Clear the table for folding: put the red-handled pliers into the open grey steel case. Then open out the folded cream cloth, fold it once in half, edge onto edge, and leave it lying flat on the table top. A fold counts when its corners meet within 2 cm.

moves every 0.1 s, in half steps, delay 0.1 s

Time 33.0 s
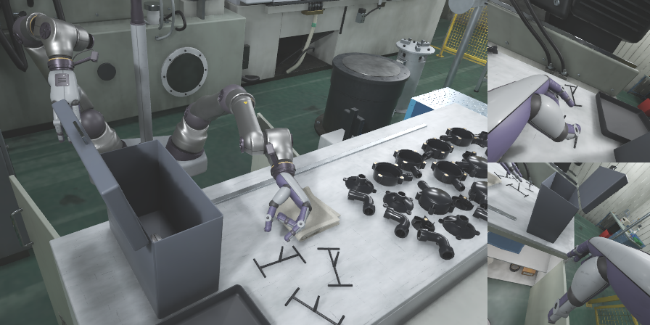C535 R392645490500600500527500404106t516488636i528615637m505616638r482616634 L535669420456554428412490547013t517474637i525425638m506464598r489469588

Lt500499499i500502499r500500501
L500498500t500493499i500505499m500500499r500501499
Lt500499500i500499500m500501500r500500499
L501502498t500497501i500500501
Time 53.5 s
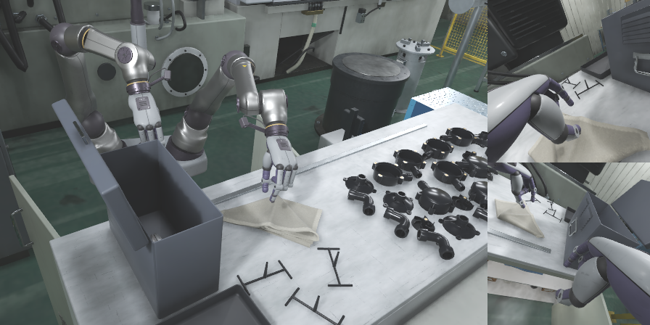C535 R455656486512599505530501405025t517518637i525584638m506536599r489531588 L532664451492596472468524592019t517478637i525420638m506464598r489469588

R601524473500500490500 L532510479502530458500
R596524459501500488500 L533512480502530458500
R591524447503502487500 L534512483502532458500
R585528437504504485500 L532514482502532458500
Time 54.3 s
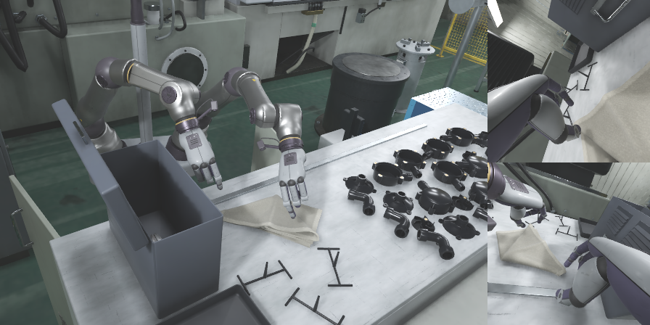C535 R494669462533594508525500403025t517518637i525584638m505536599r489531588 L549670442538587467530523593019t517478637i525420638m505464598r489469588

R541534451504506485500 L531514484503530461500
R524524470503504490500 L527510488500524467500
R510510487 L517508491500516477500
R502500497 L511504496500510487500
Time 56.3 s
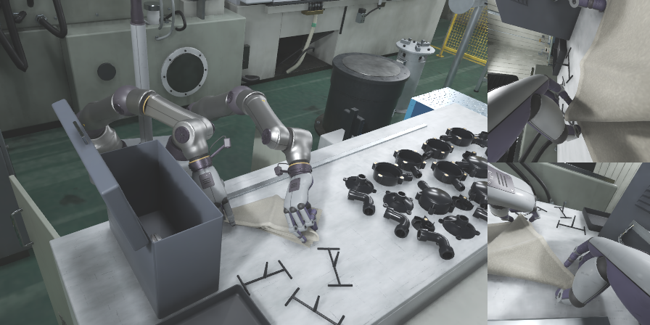C535 R501687453532594510523503403025t518519637i525584638m506536599r489531588 L556683436550576460553510585019t517478637i525420638m505464598r489469588

Rt499505500i500495500 Lt500495500i500504500
hold
Ri500495500 Li500504500
Rt499505500i500495500 Lt500496500i500504500
Rt499505500i500495500 Lt500496500i500504500
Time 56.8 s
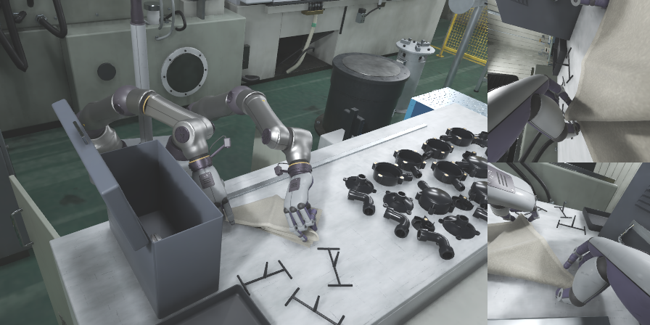C535 R501687453531594510523503403021t518520637i525578638m505536599r489531588 L556683436550576460553510585012t517473637i525425638m506464598r489469588

Rt499505500i500495500 Li500504500
Rt499506500i500495500 Lt500496500i500504500
Rt499506500i500495500 Lt500496500i500504500
Rt499507500i500494500 Lt500496500i500504500
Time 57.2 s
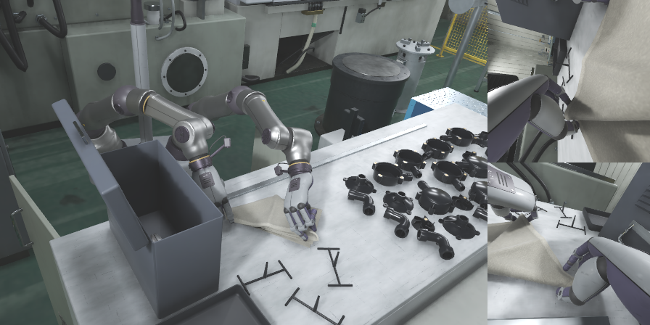C535 R501687453532594510523503403015t518522638i524572638m505536599r489531588 L556683436550576460553510585005t517468637i524430638m505464598r489469588

Rt499508499i500494500 Lt500496500i500504500
Rt499508499i500494500 Lt500496500i500504500
Rt499508499i500494500 Lt500496500i500504500
Ri499494500 Lt499496500i499504500
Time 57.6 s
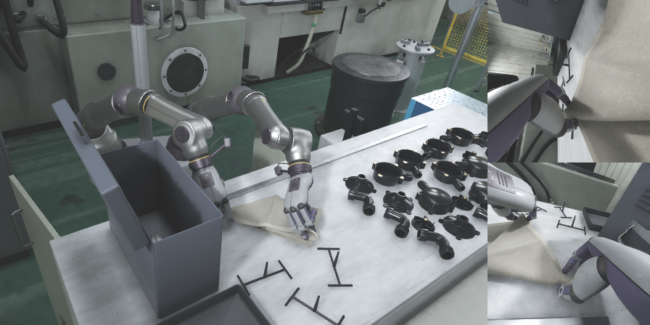C535 R501687453532594510523503403007t518527637i524565638m506536599r489531588 L556683436550576460553510585000t517464637i524435638m505464598r489469588

Rt498506500i499494500 Lt499496500i499505500
Rt498507500i499494500 Lt499495500i499505500
Rt498507499i499494499 Lt500495500i500505500
R501508498t498509499i499494499 Lt500494500i500505500
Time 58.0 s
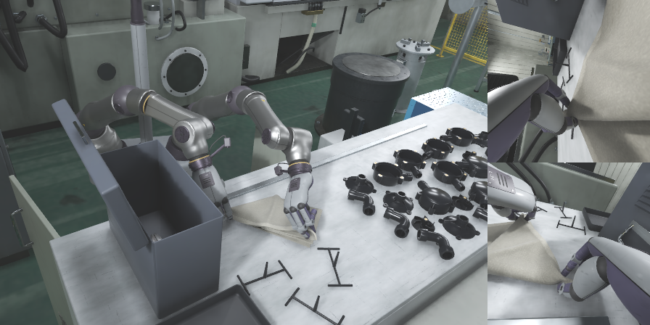C535 R501687453532594510523503403000t518531638i523558639m505536599r489531588 L556683436550576460553510585000t517461638i523440638m505463599r489469588

Rt499509499i500494499 Lt499493499i499505499
Lt499492499i500506499
Rt499509499 Lt499491499
Rt499509499 Li500506499
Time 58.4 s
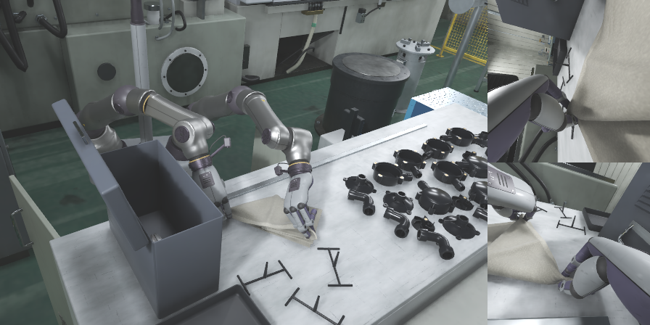C535 R501686453532594510523503403000t518534638i523555638m505536599r489531588 L556683436550576460553510585000t518459639i523442639m506463599r489469588

Rt499510499 Lt499490497i499507498
Rt499507498 Lt500482494i499516494m500502495r500501496
Rt499514496i499489496m500499497r500499498 Lt501475491i498523490r500502495
Rt500521493i498481492m500498495r500498495 Lt501473490i498524489m500502495r500502495
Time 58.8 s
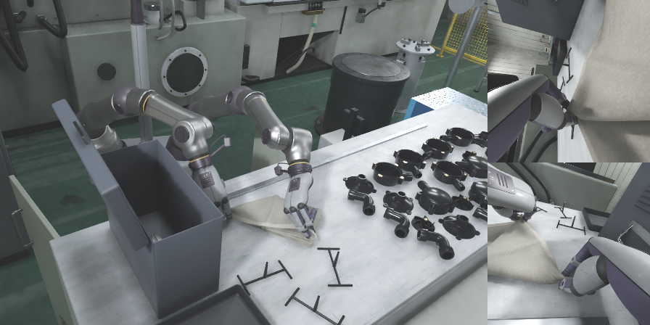C535 R501686453532594510523503403000t518536638i523555638m505536599r489531588 L556683436550576460553510585000t518459639i523443639m505463598r489470586

Rt501526491i498477489m500498495 Lm500502495r500501495
Rm500498495r500499495 Lm500502495r500501495
Rm500498495r500499495 Lm500502495r500501495
Rm500498495r500499495 Lm500502495r500501495
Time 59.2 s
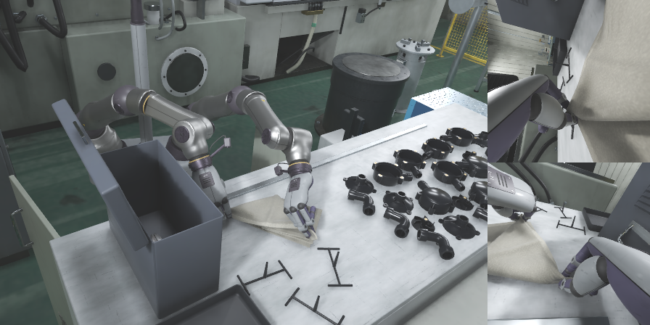C535 R501686453532594510523503403000t518536638i523554638m506534593r489529582 L556683436550576460552510585000t518459639i523443639m506464595r489472579

Rm500498495r500499495 Lm500502495r500501495
Rm500498495r500499495 Lm500502495r500501495
R502504501m500499495r500499495 L501498498m500502495r500500495
R502498501498500499500m500499495r500500495 L500492500498500499500m500502495
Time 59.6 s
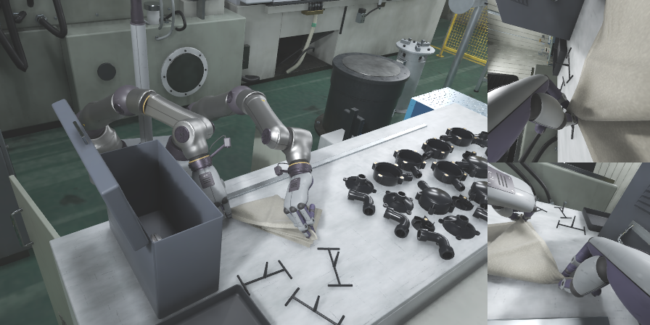C535 R501686453532594510523503403000t518537638i523554638m505532588r489527575 L556683436550576460552510585000t518459639i523443639m506465592r489473573

R500486500497500498500m500499495r500500496 L499480502m500502495r500499497
R498470503497500498500m500499495r500501497 L498468503498498499500m500502495
R496464505t500519494i499484493m500499495r500500498 L496466505m500501495
R498466506502500501500t499514496i499489496m500500496 L496470505502500501500m500501495
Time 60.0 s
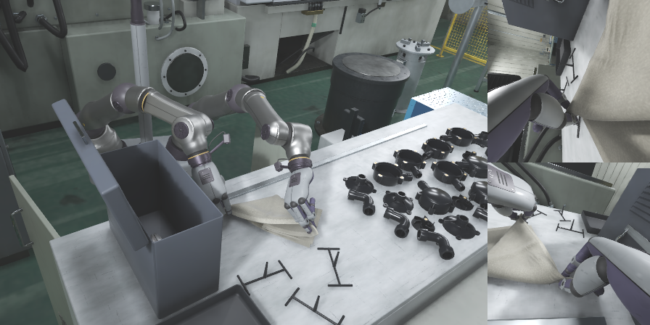C535 R500681453533594508523501403000t518536638i523554638m505531582r489528571 L556677437551576459552510585000t518459639i523443639m506467589r489472570

R499480504502500504500m500500497r500500499 L498480503m500501495
R499492502m500501497 Lm500501495
R500498500502498501500 Lm500501495
R500502500 Lm500501495
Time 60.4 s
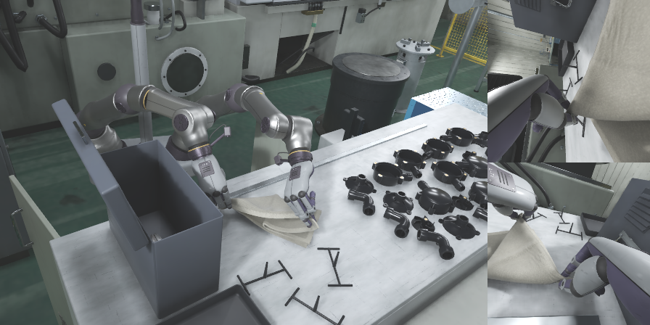C535 R500679454531595510523502403000t518536638i523554638m506532580r489528570 L556674437551576460552510585000t518459639i523443639m505467585r489472570

L500500500m500501495
Lm500501495
Lm500501495
hold
R499494502498500499500 L499496504500498500500
R495482506495498496500 L494484513499494504500m500500496
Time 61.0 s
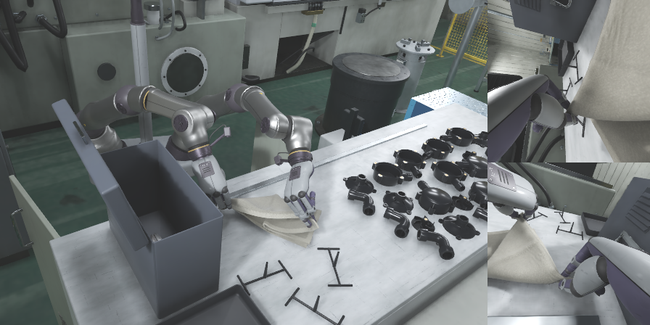C535 R500679454531595510523503403000t518536638i523554638m506532579r489528570 L556674438551576460552510585000t518459639i523443639m505468583r489472570

R492466514491496495500 L490466525499486512500
R489448520490494500500 L486448540501476518500
R487432526489490501500 L482436552503468522500
R485424529489488501500 L480430558501466524500
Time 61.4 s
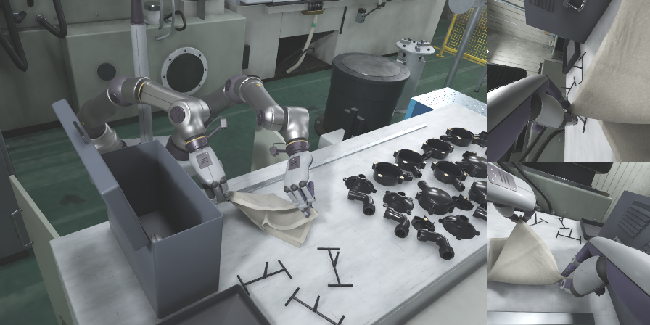C535 R498670457532595505527496404000t518536638i523554638m505532579r489528570 L553666445548581467538514591000t518459639i523443639m505468582r489472570

R484424530489490501500 L480428558501464524500
R486426530490490500500 L481428559503464525500
R484426530490490500500 L479430565503464525500
R481432534490490503500 L477434571503466522500
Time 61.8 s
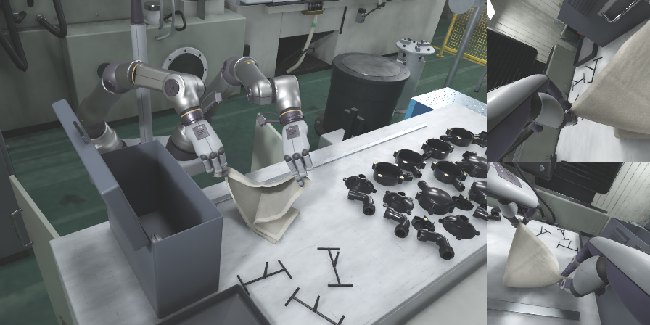C535 R495653463531595499535488407000t518536638i523554638m505532579r489528570 L549650459539590481509517598000t517459639i523444639m506468582r489472570

R479438537492490504500 L474440579502470520500
R477444538495492503500 L473448586502474520500
R477448543496492505500 L471452592502476520500
R477452543496492505500 L471454592504478518500
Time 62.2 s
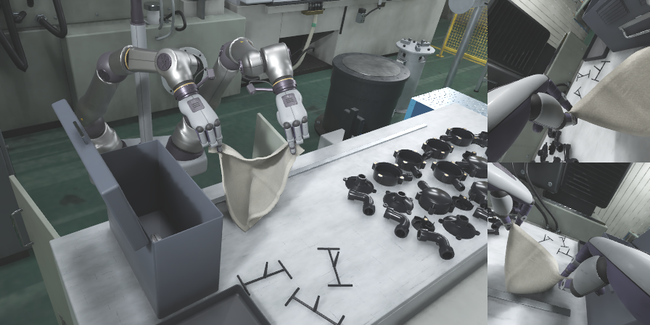C535 R490640472529596496541484410000t518536638i523554638m506532579r489528570 L543638477527596489485515598000t516459638i523444638m505468582r489472570

R477448545496492505500 L470454593504476518500
R477450543496492505500 L470454593504476518500
R477450543496492505500 L470452593504476518500
R475448541495494503500 L471452595504476518500
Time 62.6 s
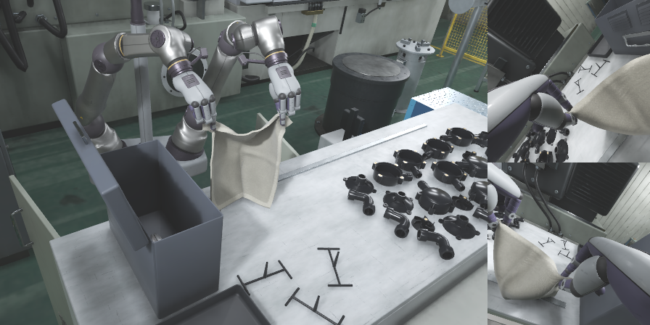C535 R485629481526596495547483413000t518536638i523554638m505532579r489528570 L536628499515599495466510593000t516459638i523444638m505468582r489472570

R478452541495494503500 L472456590505478517500
R478454541496492502500 L472456590503478515500
R483462535496494502500 L476464575502482514500
R485470526496496502500 L482472555503486510500
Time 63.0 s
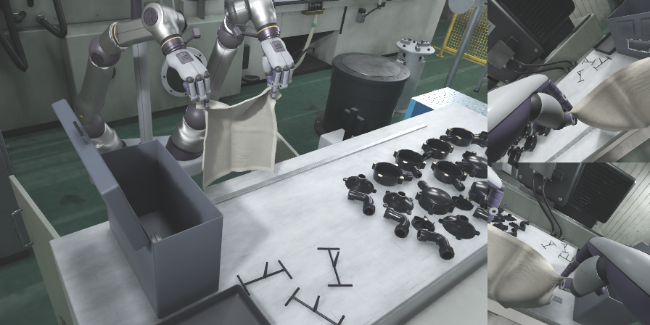C535 R481620489525597493551481416000t518536638i523554638m506532579r489528570 L530619516505600498451504587000t516459638i523444638m506468582r489472570

R492484514 L490484528503492505500
L495494509502498504500
hold
R500500500
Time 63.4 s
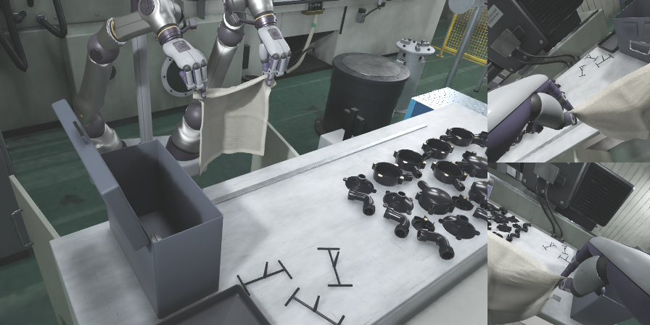C535 R478615493524597491553480417000t518536638i523554638m505532579r489528570 L528615525500600499445500584000t516459638i523444638m506468582r489472570

L500500500
hold
hold
hold
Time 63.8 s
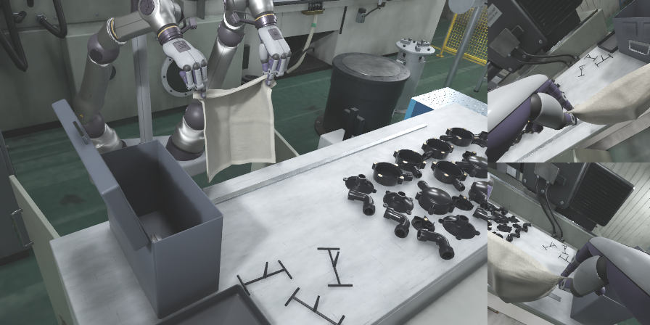C535 R478615493524597491553480417000t518536638i523554638m505532579r489528570 L528615525500600500446500584000t516459638i523444638m506468582r489472570

hold
hold
hold
hold
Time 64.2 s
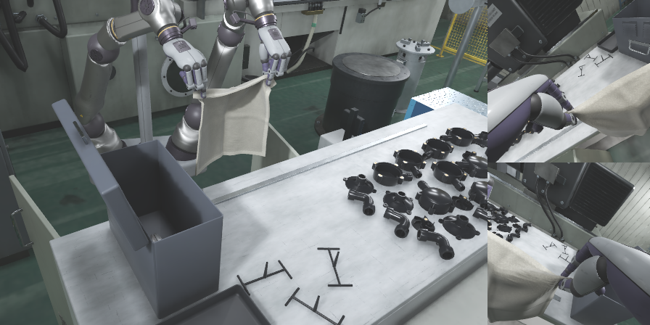C535 R478615493524597492553480417000t518536638i523554638m506532579r489528570 L528615525500600500446500584000t516459638i523444638m505468582r489472570

hold
hold
hold
hold
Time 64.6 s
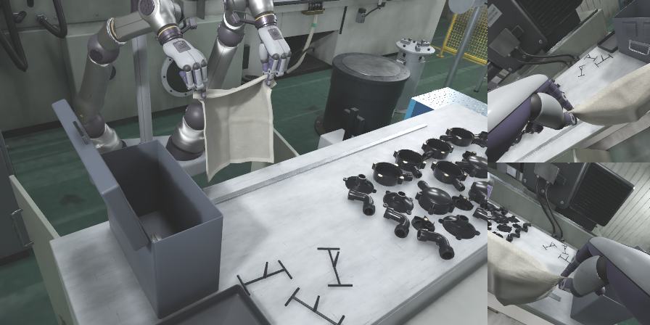C535 R478615493524597491553480417000t518536638i523554638m505532579r489528570 L528615525500600500446500584000t516459638i523444638m505468582r489472570

hold
hold
hold
hold
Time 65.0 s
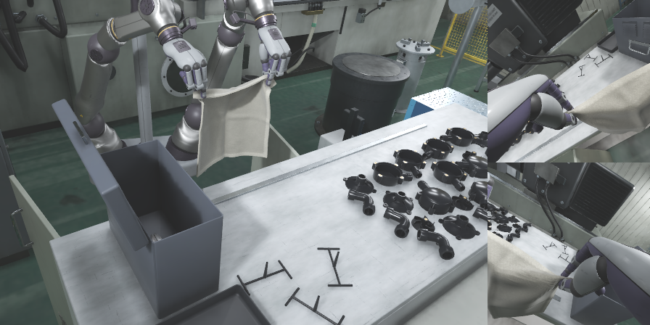C535 R478615493524597491553480417000t518536638i523554638m505532579r489528570 L528615525500600500446500584000t516459638i523444638m505468582r489472570

hold
hold
hold
hold
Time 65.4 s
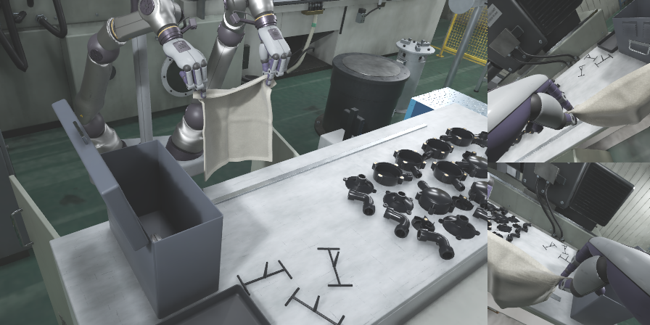C535 R478615493524597491553480417000t518536638i523554638m505532579r489528570 L528615525500600500446500584000t516459638i523444638m505468582r489472570

hold
hold
hold
hold
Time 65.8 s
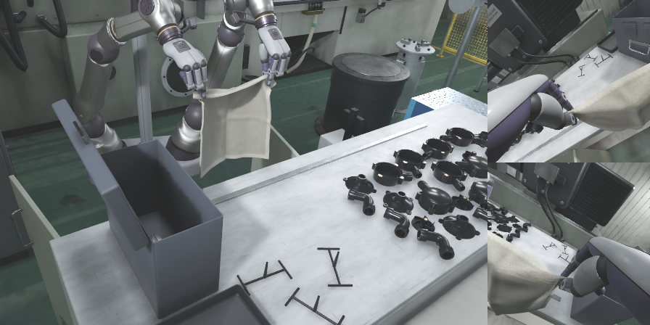C535 R478615493524597491553480417000t518536638i523554638m506532579r489528570 L528615525500600500446500584000t516459638i523444638m506468582r489472570

hold
hold
hold
hold
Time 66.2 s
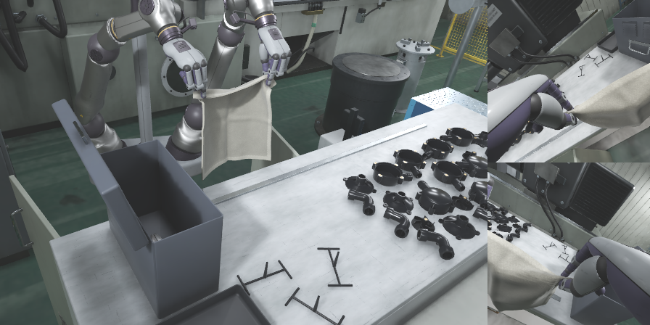C535 R478615493524597491553480417000t518536638i523554638m505532579r489528570 L528615525500600500446500584000t516459638i523444638m506468582r489472570

hold
hold
hold
hold
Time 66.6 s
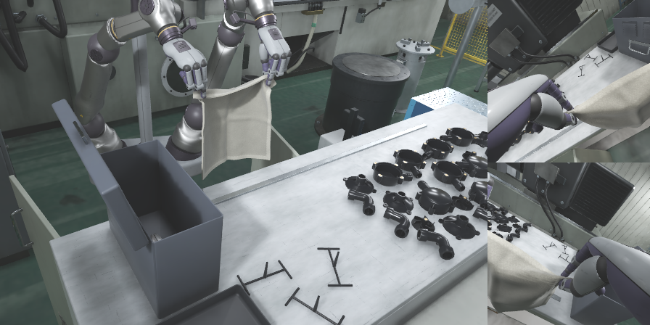C535 R478615493524597491553480417000t518536638i523554638m506532579r489528570 L528615525500600500446500584000t516459638i523444638m506468582r489472570

hold
hold
hold
hold
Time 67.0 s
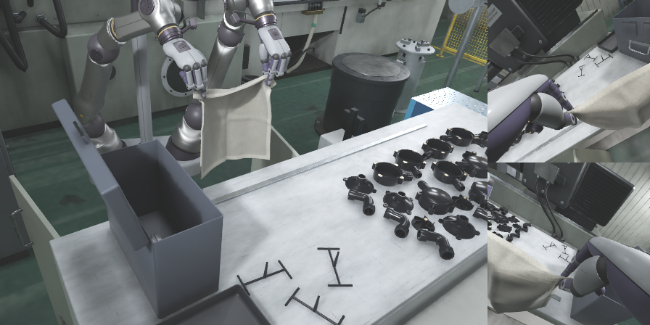C535 R478615493524597491553480417000t518536638i523554638m506532579r489528570 L528615525500600500446500584000t516459638i523444638m505468582r489472570

hold
hold
hold
hold
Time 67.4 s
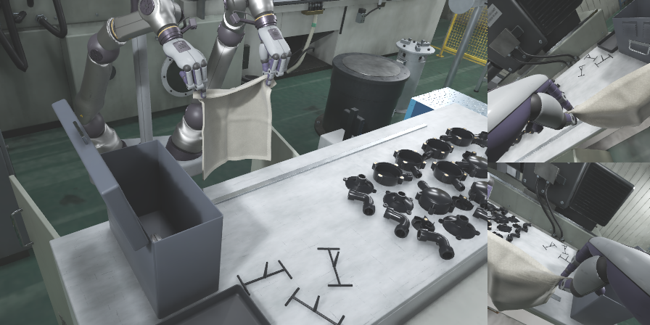C535 R478615493524597491553480417000t518536638i523554638m506532579r489528570 L528615525500600500446500584000t516459638i523444638m505468582r489472570

hold
hold
hold
hold
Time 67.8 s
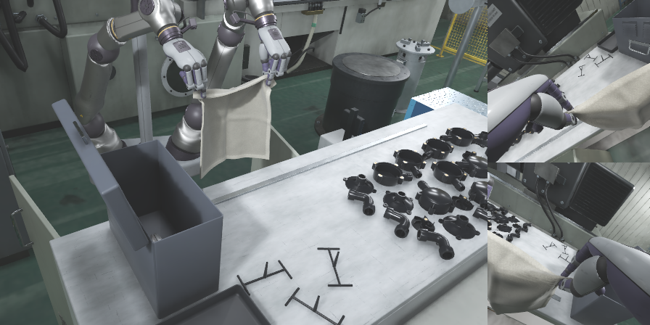C535 R478615493524597491553480417000t518536638i523554638m505532579r489528570 L528615525500600500446500584000t516459638i523444638m506468582r489472570

hold
hold
hold
hold
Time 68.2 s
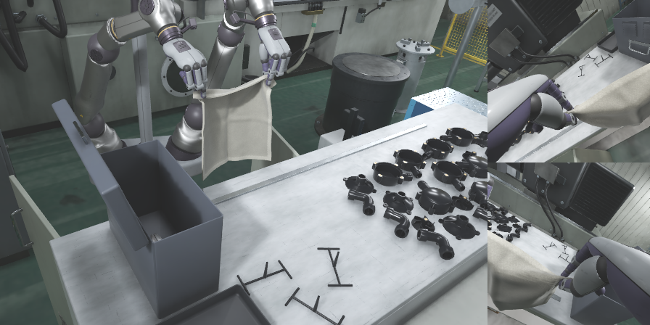C535 R478615493524597491553480417000t518536638i523554638m506532579r489528570 L528615525500600500446500584000t516459638i523444638m505468582r489472570

R496504505 L496504505
R494508511502500504500 L491510511
R489514517507500508500 L488516519
R489526520510500513500 L487526520
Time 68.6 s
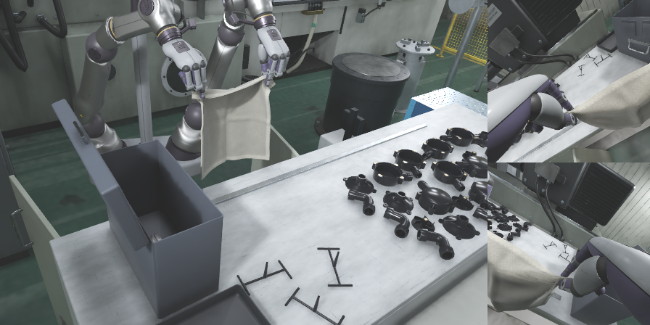C535 R477617494522597493553482417000t518536638i523554638m506532579r489528570 L526617526500600500446500584000t516459638i523444638m505468582r489472570

R490538515512500514500 L486540517
R498554506510500513500 L493554509498500499500
R501566496507500511500 L500566500497500498500
R507574488504500508500 L509574489496500499500
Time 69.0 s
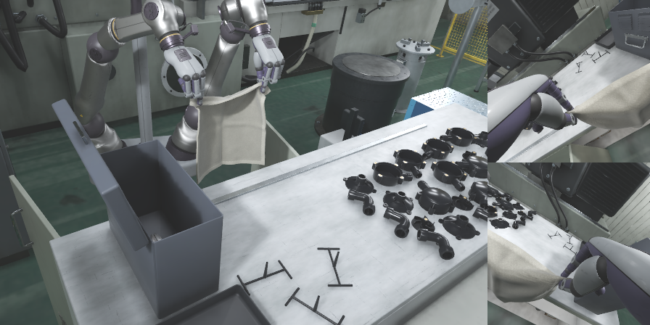C535 R476627497513599500554493416000t518536638i523554638m505532579r489528570 L524627529501600499445501584000t516459638i523444638m506468582r489472570

R517574472 L518572474494500498500
R525570461497500500500 L527568463495502496500
R532562449494500498500 L535562449495502496500
R537558440494500495500t500517495i499487495 L541558438492500497500
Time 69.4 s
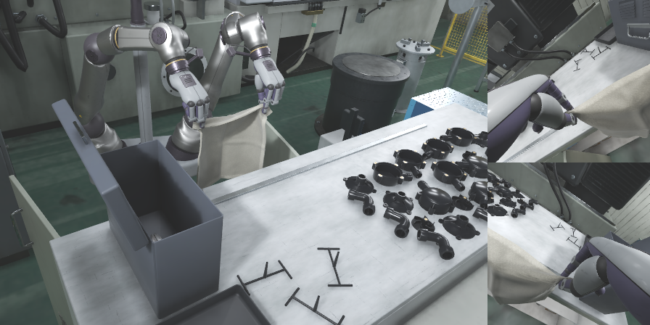C535 R480642490510599500554495416000t518536638i523554638m505532579r489528570 L529642522503600496446505584000t516459638i523444638m506468582r489472570

R541558435494500495500t499515496i499489496 L545558434491500495500
R542556434494500495500t500517495i499487495 L546556435492500494500
R541552435494500495500t500519494i499485493 L546552435494500495500
R538548439492500494500t500521493i498483492 L544550435492500497500
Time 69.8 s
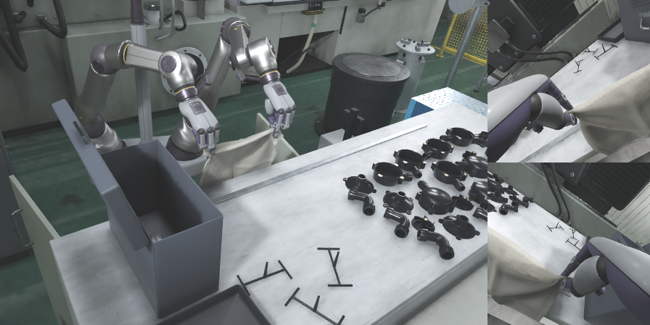C535 R489655476513599496554489417000t518536638i523554638m506532579r489528570 L539655507506599491446511583000t516459638i523444638m505468582r489472570

R537546440492500494500t500523492i498481491 L542546437
R537544440492500494500t501524492i499479490 L542542437495500496500
R537542443492500494500t500522492i498481491 L541538438
R536540444493500492500t500524492i498479490 L541538441497500498500
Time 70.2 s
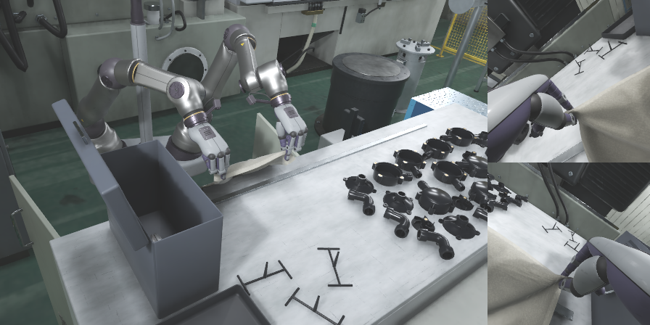C535 R497665462517598490554483417000t518537638i523554638m506532579r489528570 L548665493508599488446515583000t516459638i523444638m505468582r489472570

R536538444492500491500t500522492i498481491 L541538441497500498500
R536536444489500491500t501524492i499479490 L539536441497500498500
R534534448490500490500t500522493i498481491 L538532446
R530530452489500489500t500524492i498479490 L535528449
